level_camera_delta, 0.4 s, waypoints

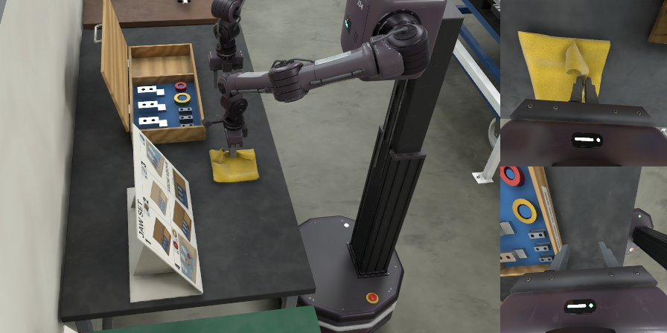R -32 1207 1655, 0 100 -1, 99 1 16, 56. L 1 1319 1425, 0 100 0, -16 0 99, 5. Base. Camera 1348, 3 70 72, 100 -5 0

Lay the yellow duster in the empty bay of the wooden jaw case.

R500500500 L500500500500500500528 B500500500
